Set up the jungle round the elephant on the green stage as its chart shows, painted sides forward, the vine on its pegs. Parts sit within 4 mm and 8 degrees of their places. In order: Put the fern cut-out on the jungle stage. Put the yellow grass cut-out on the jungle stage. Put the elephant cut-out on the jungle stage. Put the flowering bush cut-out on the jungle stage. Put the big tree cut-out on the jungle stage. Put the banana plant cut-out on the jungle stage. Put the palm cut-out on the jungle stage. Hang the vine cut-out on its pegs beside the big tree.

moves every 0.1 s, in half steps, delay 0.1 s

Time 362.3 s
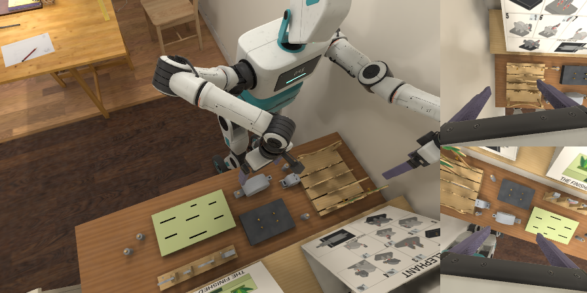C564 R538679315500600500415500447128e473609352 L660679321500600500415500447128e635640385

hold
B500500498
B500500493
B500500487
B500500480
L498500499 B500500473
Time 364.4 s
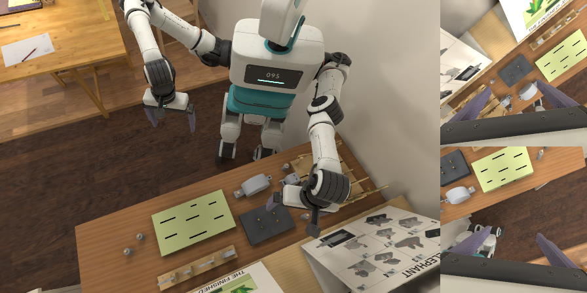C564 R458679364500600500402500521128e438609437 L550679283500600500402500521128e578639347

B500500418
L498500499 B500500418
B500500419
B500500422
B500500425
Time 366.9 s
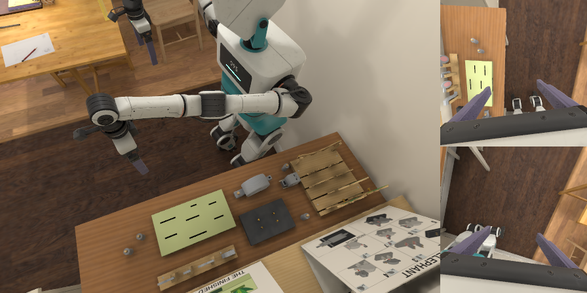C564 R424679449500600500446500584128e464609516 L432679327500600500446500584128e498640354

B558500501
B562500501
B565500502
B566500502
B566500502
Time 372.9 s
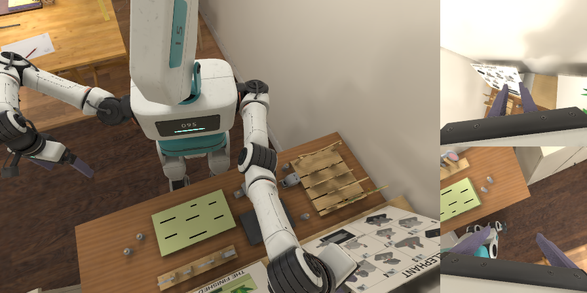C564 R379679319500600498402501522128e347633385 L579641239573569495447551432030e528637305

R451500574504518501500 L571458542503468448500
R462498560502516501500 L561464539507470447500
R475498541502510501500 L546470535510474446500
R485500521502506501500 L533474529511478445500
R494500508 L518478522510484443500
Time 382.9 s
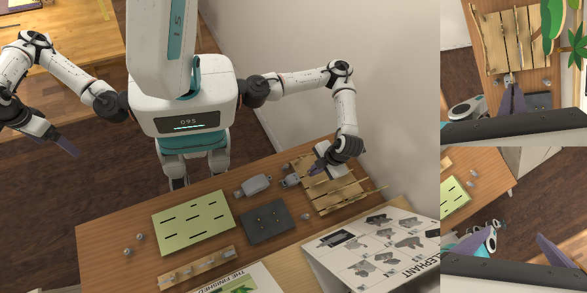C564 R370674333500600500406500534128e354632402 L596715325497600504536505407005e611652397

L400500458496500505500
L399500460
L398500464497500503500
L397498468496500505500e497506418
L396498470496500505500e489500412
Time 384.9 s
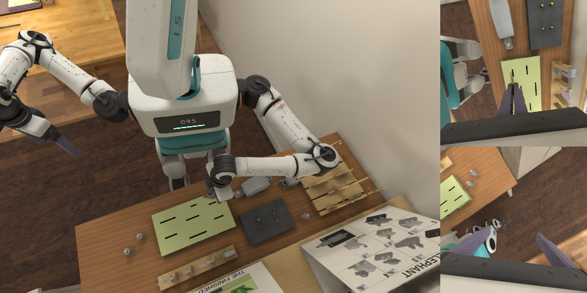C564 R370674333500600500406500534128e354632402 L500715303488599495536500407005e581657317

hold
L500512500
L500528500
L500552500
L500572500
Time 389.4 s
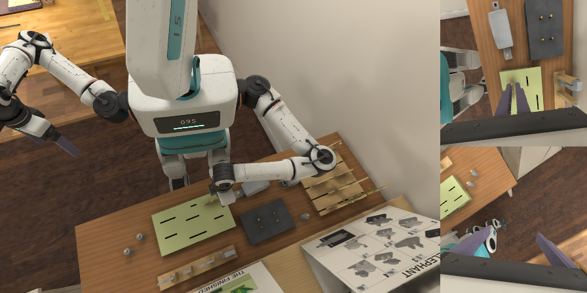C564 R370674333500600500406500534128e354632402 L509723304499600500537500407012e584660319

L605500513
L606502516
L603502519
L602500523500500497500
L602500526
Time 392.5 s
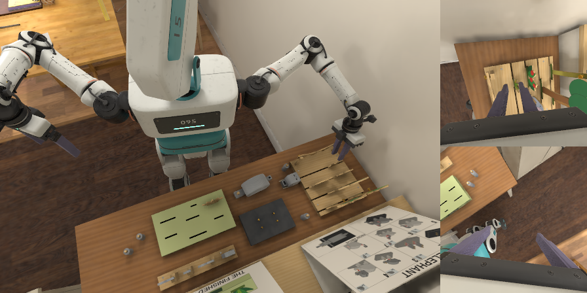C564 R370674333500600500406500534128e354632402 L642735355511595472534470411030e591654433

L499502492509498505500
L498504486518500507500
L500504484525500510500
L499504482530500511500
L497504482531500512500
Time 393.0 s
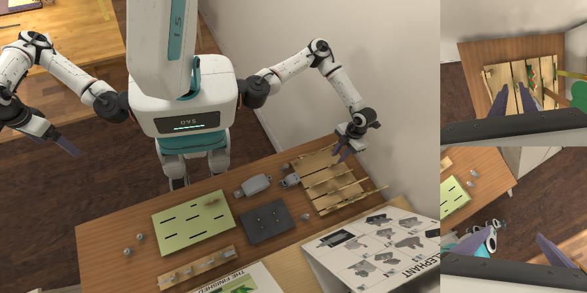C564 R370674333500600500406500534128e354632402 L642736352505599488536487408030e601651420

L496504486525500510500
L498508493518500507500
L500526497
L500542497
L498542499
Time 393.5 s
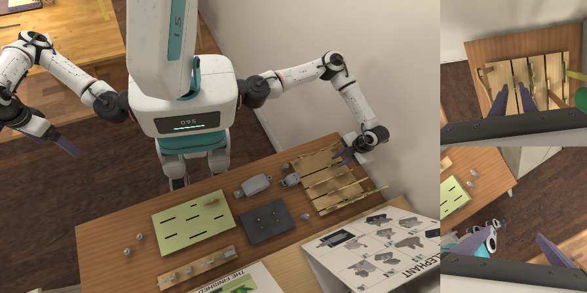C564 R370674333500600500406500534128e354632402 L641739349498600505537505407030e607652409

L500532500500500500470
L500520500
L500510500
hold
hold
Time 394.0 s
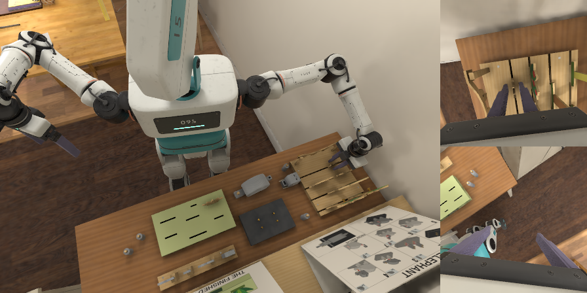C564 R370674333500600500406500534128e354632402 L641747349498600505536505407030e608652407

hold
L500500500
hold
hold
L501486498
L501470498
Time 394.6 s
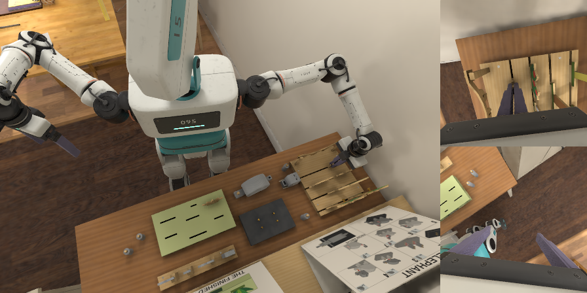C564 R370674333500600500406500534128e354632402 L641746349498600505537505407005e608652407

L501444496e495504516
L499420494
L499404494
L490400490
L462418474
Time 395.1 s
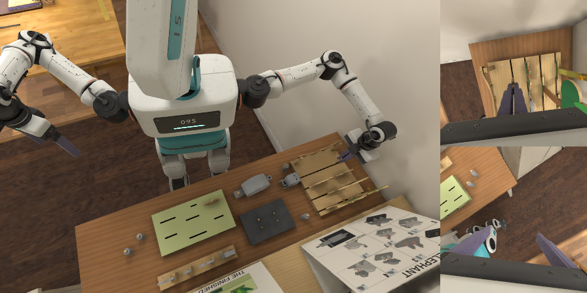C564 R370674333500600500406500534128e354632402 L641726348498600504537504407005e606652410

L436442459500500503500
L416470448e508508483
L407492443499500504500
L404500443
L403500445496500505500
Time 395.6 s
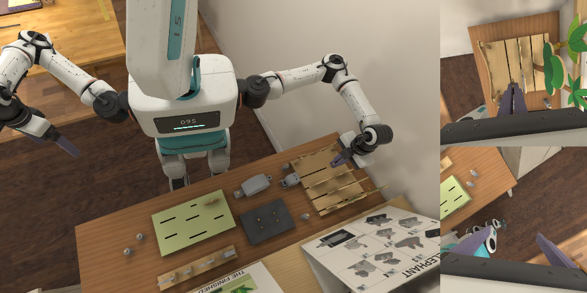C564 R370674333500600500406500534128e354632402 L621715335497600504537505407005e608652407

L402500447496500505500
L401500448
L400500452497500503500
L398500454496500505500
L397500458498500506500
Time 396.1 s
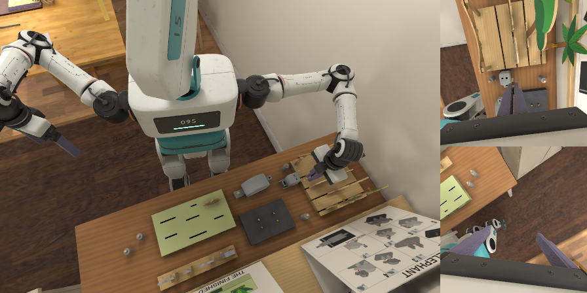C564 R370674333500600500406500534128e354632402 L594715321495600501537503407005e611653395

L398500461498500506500
L396500463
Re500500500 L395500464497500503500e500502420
L393500467496500505500
L393498470
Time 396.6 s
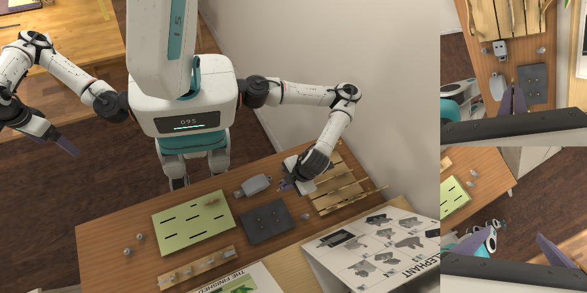C564 R370674333500600500406500534128e354632402 L565715310492600499537502407005e613654374

L394500476497500503500
L392500477496500505500
L390500481e467498404
L391500482499500504500
L392498485499500504500
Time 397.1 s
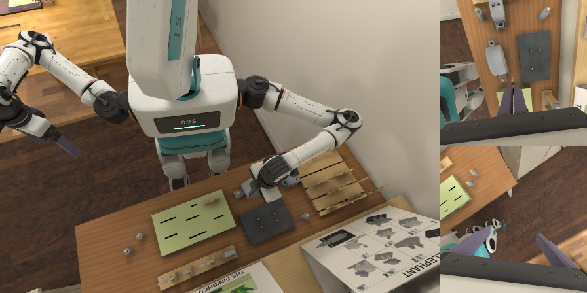C564 R370674333500600500406500534128e354632402 L535715304490599497537501407005e606655348

L391500489496500505500
L390500493
L390500496497500503500
L390500496499500504500
L390500499498500506500
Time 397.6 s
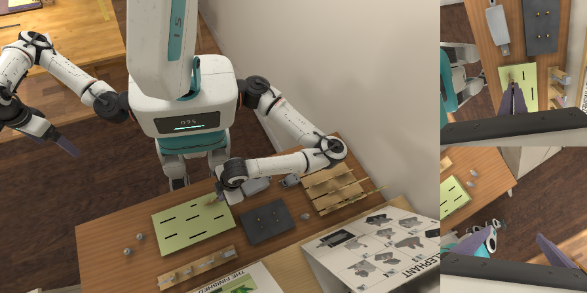C564 R370674333500600500406500534128e354632402 L504715301488599496537501407005e588655322

L398498500496500505500
L409498501e420492456
L436500500e443494472
L462500500e473498486
L483500499
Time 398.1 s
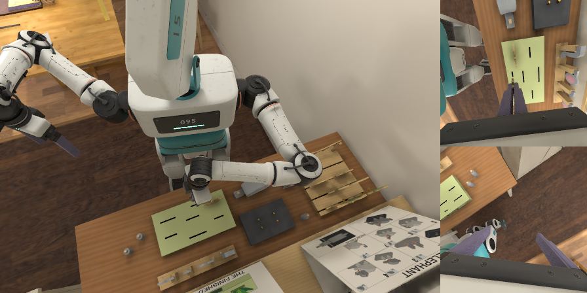C564 R370674333500600500406500534128e354632402 L481715301486599494537500407005e566654308

L496500499499500502500
L500500500
hold
hold
L500512500
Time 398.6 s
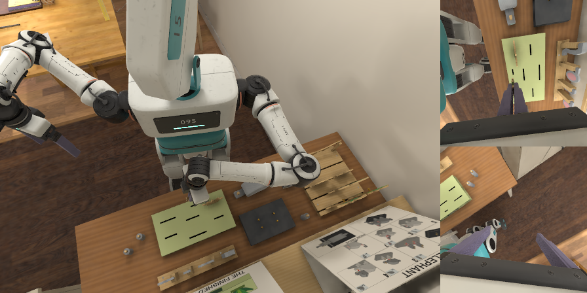C564 R370674333500600500406500534128e354632402 L479715301485599494537500407005e564654307

L500528500
L499552502
L500572500
L500582500499502502500
L500578500
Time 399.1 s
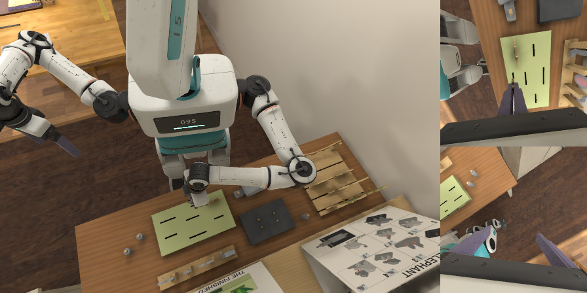C564 R370674333500600500406500534128e354632402 L479728301485599494537500407005e564660307

L500558500
L500534500
L500516500
hold
hold
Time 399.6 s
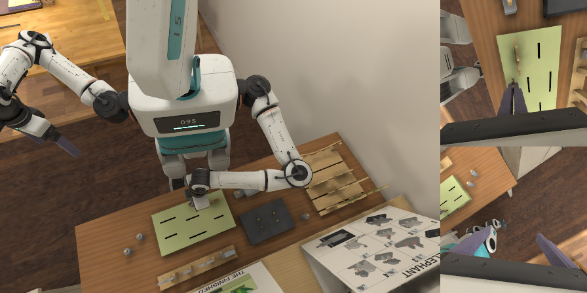C564 R370674333500600500406500534128e354632402 L479740301484599494536500407005e565668309

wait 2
L500502500
L500508500
L501510498
L504506501
L504504501503498497500
L500506500503498493500
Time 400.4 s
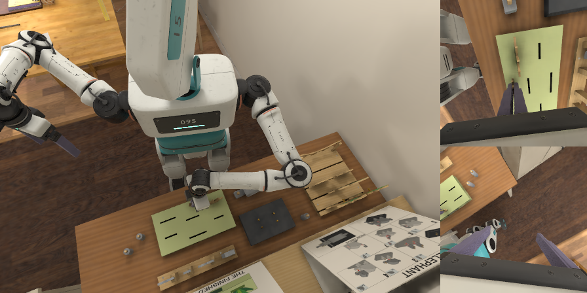C564 R370674333500600500406500534128e354632402 L479741301484599494536500407005e565669309

L498508499504500488500
L498510499504500488500
L498510499503500490500
L497510500503500490500
L497510500503500490500
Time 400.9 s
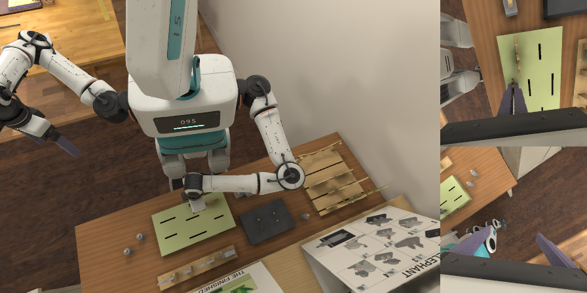C564 R370674333500600500406500534128e354632402 L479743301493600498537500407005e558669306

L497510500503500493500
L498510499502500494500
L498506499
hold
hold
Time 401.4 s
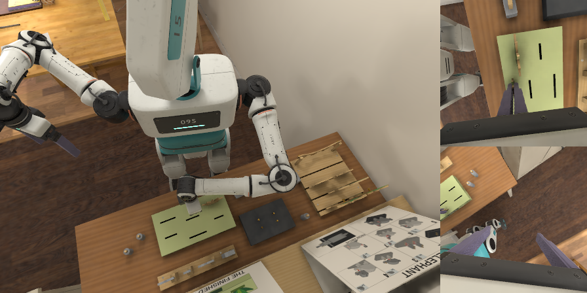C564 R370674333500600500406500534128e354632402 L478746301500600500537500407005e553669305

L498502499500500500510
L500500500500500500508
hold
hold
L500496500
L500484500
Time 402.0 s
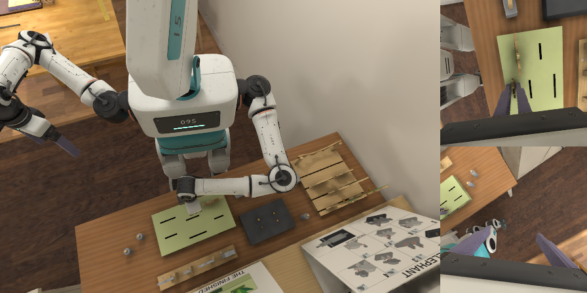C564 R370674333500600500406500534128e354632402 L478746301500600500537500407015e553669305

L500466500
L503440500
L511420499500500500530
L534416502
L560430505
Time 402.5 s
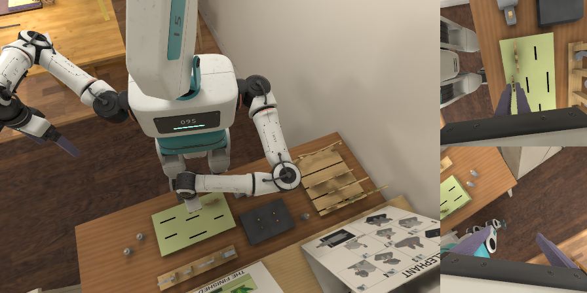C564 R370674333500600500406500534128e354632402 L479733301500600500537500407013e555662304

L585458507
L599482508
L605494507
L605500507
L605502510e588494569
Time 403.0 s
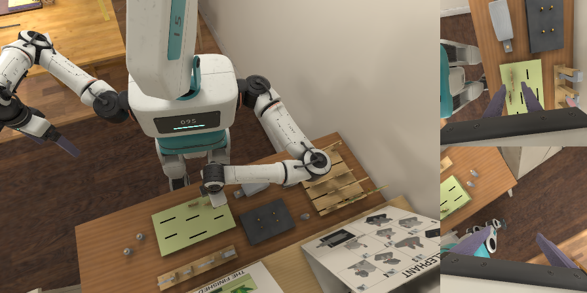C564 R370674333500600500406500534128e354632402 L502722302499600500537500407043e577657314

L605500510e587490577
L605500510
L604500512
L605500513
L606502516
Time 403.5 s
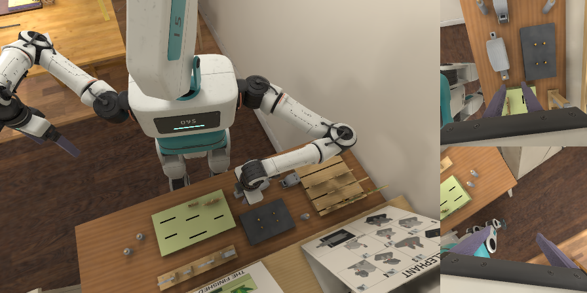C564 R370674333500600500406500534128e354632402 L531722305499600500537500407043e600656337

L606502516498502499500
L604502514497500497500
L604500517494500495500
L603500522491500495500
L604502524489500494500
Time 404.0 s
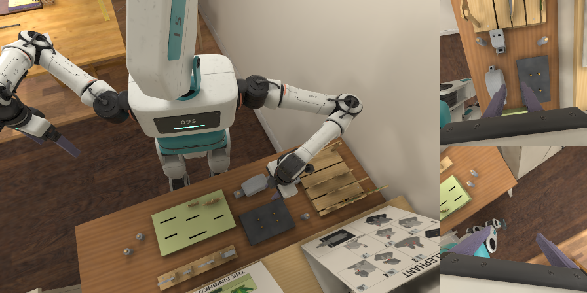C564 R370674333500600500406500534128e354632402 L561723310500600497536497407043e612655367

L601502528488500493500
L599502533485500493500
L598502538483500492500
L598504538485500493500e471494610
L598508538487500494500e465500595
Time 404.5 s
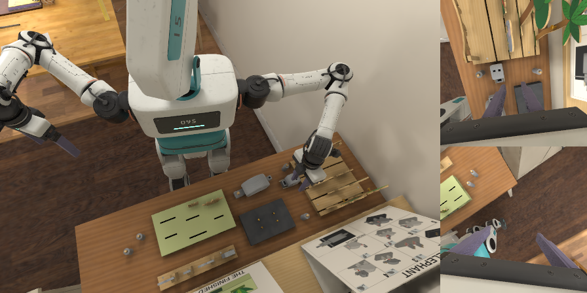C564 R370674333500600500406500534128e354632402 L589723319506599484535483408043e610653400

L598510538489500494500e464498579
L594510537493498497500e469498560
L587508532493498497500e475500544
L574508526494500495500e481500531
L549506519
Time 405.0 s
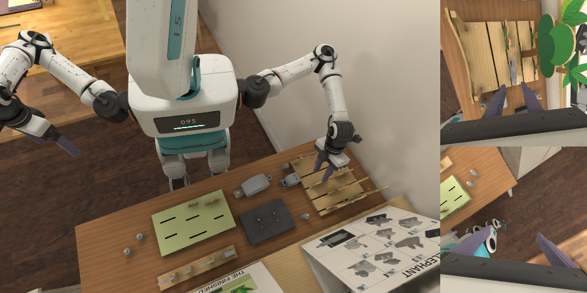C564 R370674333500600500406500534128e354632402 L615725329509596474535473410043e601652420

L527502511498500499500
L513500503
hold
hold
hold
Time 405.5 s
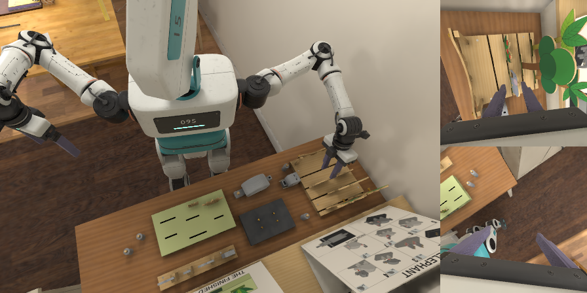C564 R370674333500600500406500534128e354632402 L622726331510596472534470411043e599652423

L500500500
hold
L498500499503500503500
L498502496507500503500
L496504492515500504500
L493504487522498508500
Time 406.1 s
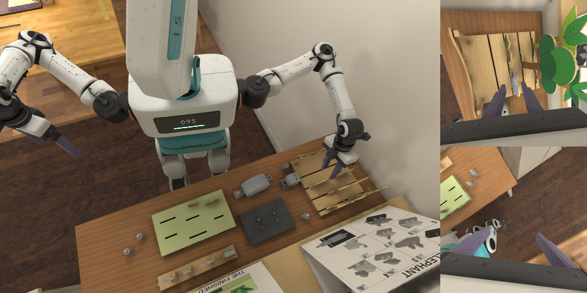C564 R370674333500600500406500534128e354632402 L622727331509597476535475410043e601652421

L490504487525498510500
L492508491524500509500
L496514492516500505500
L498522493509500502500
L498540496
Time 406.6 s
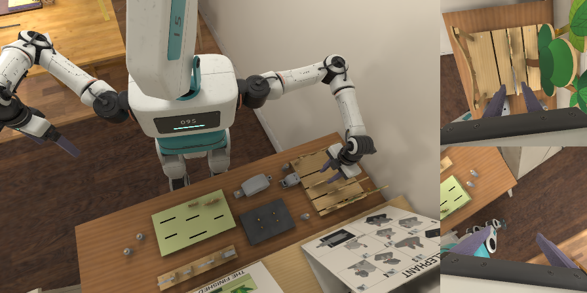C564 R370674333500600500406500534128e354632402 L620730328502600496537496407043e609652404

L500558497
L503554497
L503538497500500500460
L500520500500500500460
L500508500497500500460
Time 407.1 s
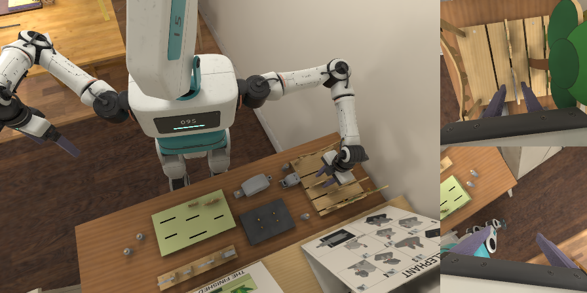C564 R370674333500600500406500534128e354632402 L620742327502600496536496407043e610652401

L500504500
L500502500500500500460
hold
hold
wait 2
L499486502
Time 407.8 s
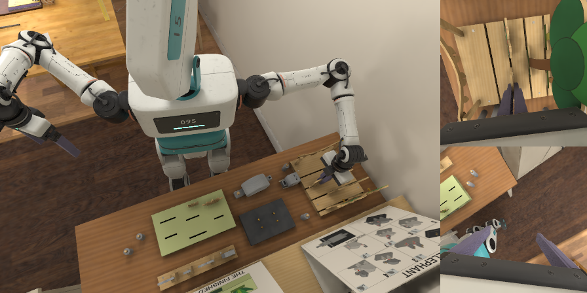C564 R370674333500600500406500534128e354632402 L620742327502600496537495407005e610652401

L499468502
L499444502
L497420503e495502519
L495404503e496508515
L487400500
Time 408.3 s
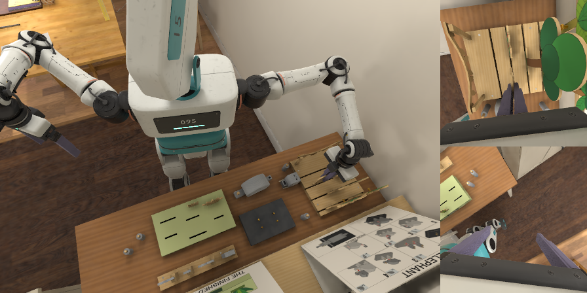C564 R370674333500600500406500534128e354632402 L620730328502600495536495407005e609652404

L459418487
L426444474
L408470464
L400490461
L397500458
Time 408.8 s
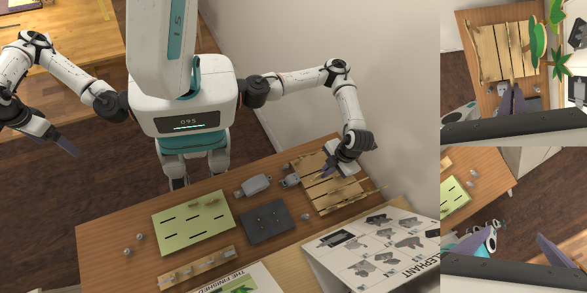C564 R370674333500600500406500534128e354632402 L606711323503600496537495407005e610653400

L397502458
L399500457500500503500
L400498452
L398498454500500503500
Re500500500 L396500460499500504500e491496403
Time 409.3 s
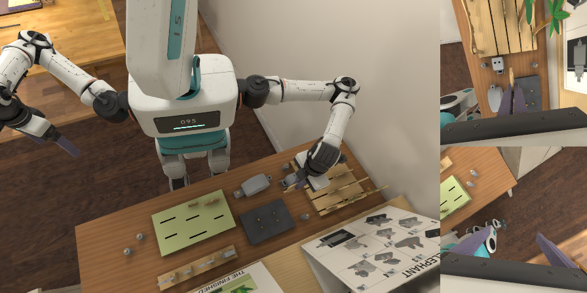C564 R370674333500600500406500534128e354632402 L578711311502600496537496407005e613654378

L395500467
L396498470
L393500473500500503500
L390500473501500506500
L391498476e452494407
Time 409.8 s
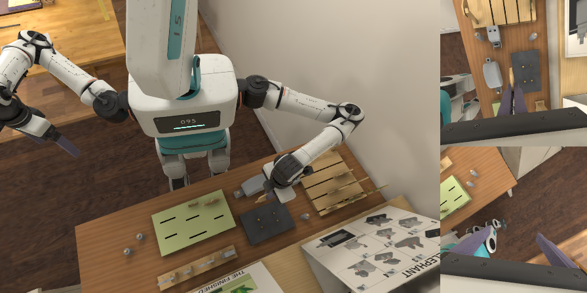C564 R370674333500600500406500534128e354632402 L546711301500600497537497407005e604654344

L392498477499502504500
L392500477501502506500
L391500479501500506500
L391500482
L391500482499500504500
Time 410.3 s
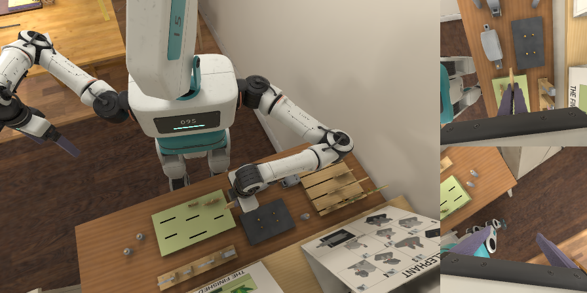C564 R370674333500600500406500534128e354632402 L518711295497600497536499407005e590653324

L390500481
L391500482499500504500
L399500482
L410500484499500504500e427492469
L438500488
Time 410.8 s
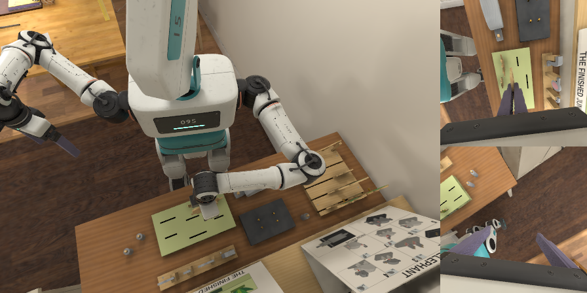C564 R370674333500600500406500534128e354632402 L488711290495600498537500407005e565652307

L465498492
L484498497
L494498498
L498500499
hold
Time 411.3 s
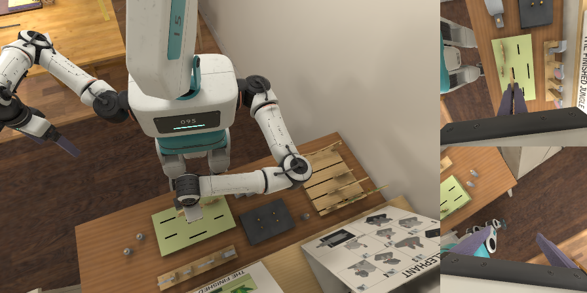C564 R370674333500600500406500534128e354632402 L478711288493600497537500407005e556651304

hold
L500512500
L500528500
L500552500
L503574500500502500500
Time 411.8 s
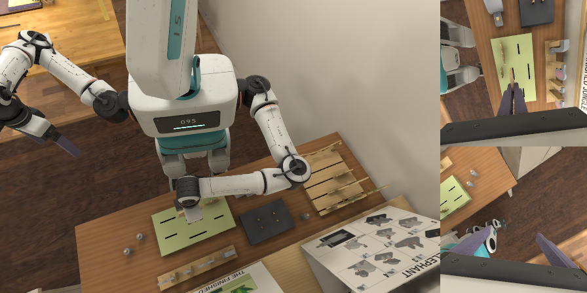C564 R370674333500600500406500534128e354632402 L478717288493600498537500407005e557655304

L503582500
L500578500
L500558500
L500534500
L500516500
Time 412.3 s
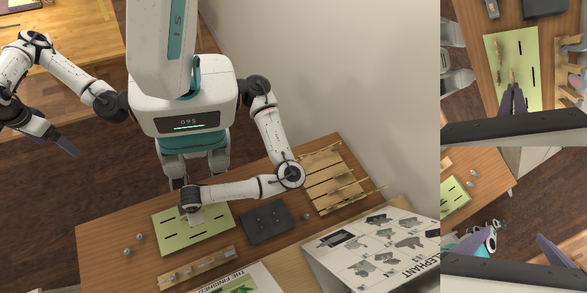C564 R370674333500600500406500534128e354632402 L479734288493600498536500407005e557663305

L500506500
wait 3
L498502499
L497506500
L499508502500498500500
L502506501
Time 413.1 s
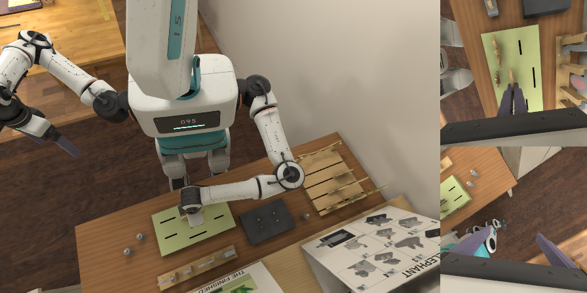C564 R370674333500600500406500534128e354632402 L478736288493600498536500407005e557664305

L504504501
L502506501501500498500
L500510500502500494500
L498512499503500493500
L498512499502500494500
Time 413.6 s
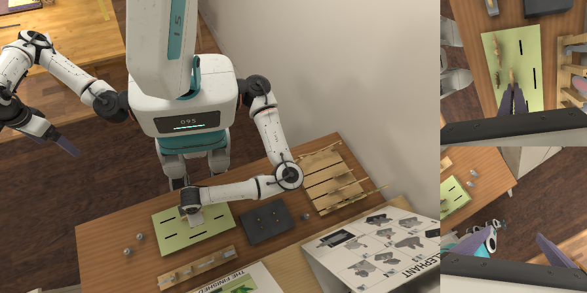C564 R370674333500600500406500534128e354632402 L478738288495600498536500407005e555665305

L497510500502500494500
L498510499
L498510499503500497500
L498508499
L499504502
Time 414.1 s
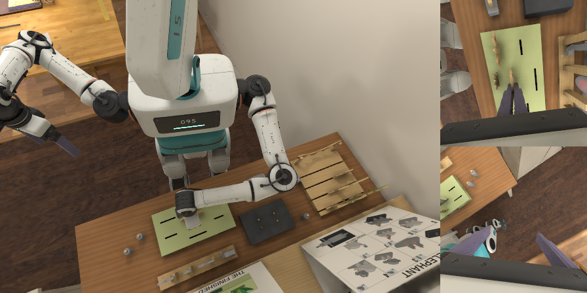C564 R370674333500600500406500534128e354632402 L478741288499600500537500407005e551666304

hold
hold
L500500500500500500510
L500500500500500500507
hold
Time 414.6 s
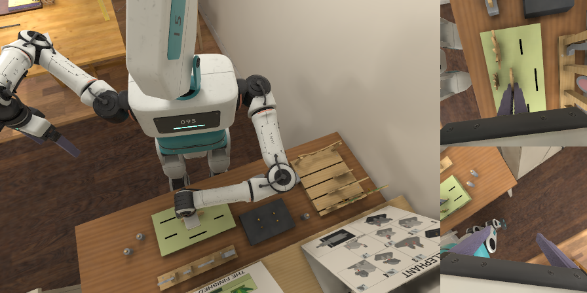C564 R370674333500600500406500534128e354632402 L478741288500600500536500407005e551666304

hold
hold
L500490500
L500476500
L500452500
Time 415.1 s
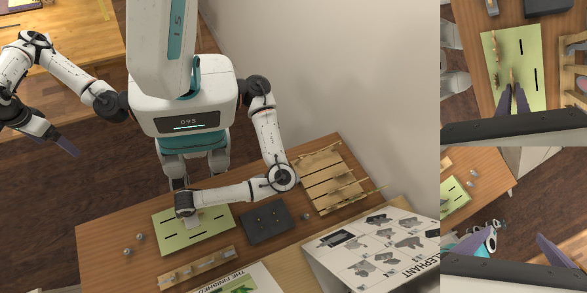C564 R370674333500600500406500534128e354632402 L478740288500600500536500407012e551666304

L504430501500500500530
L532426502
L560438505
L585462507
L599486511
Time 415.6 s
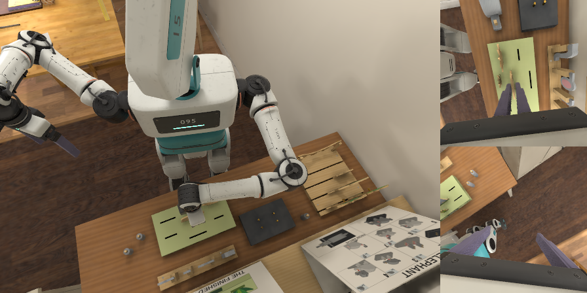C564 R370674333500600500406500534128e354632402 L485724288500600500536500407022e558657305

L605498510
L605502510
L605502513
L604502514
L604500514
